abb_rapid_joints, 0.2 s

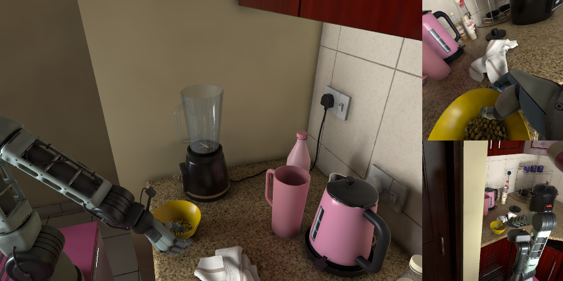R joints 7 -10 -14 141 23 -1 54, 705 -208 51, 70 39 -60, 27 -92 -29, 32, tips 13 15 105, 18 61 106, 4 59 105, -10 60 102, -24 60 92. Camera 653 -804 682, 20 85 -48, 97 -25 -3
MoveAbsJ [6.5,-10.4,-14.1,141.2,22.7,-0.5,54.5], vmax, fine, tool0;
g_MoveTo 32.0;
Set_thumb [12.8,15.4,104.7];
Set_index [17.6,60.9,105.6];
Set_middle [3.5,59.0,105.4];
Set_ring [-10.4,60.3,102.3];
Set_little [-23.5,59.8,91.7];

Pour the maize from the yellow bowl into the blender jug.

MoveAbsJ [5.0,-9.7,-15.2,141.4,22.8,-1.4,54.7], vmax, fine, tool0;
g_MoveTo 22.7;
Set_thumb [12.8,20.4,104.7];
Set_index [17.6,54.9,105.6];
Set_middle [3.5,54.0,105.4];
Set_ring [-10.4,55.3,102.3];
Set_little [-23.5,54.9,91.7];
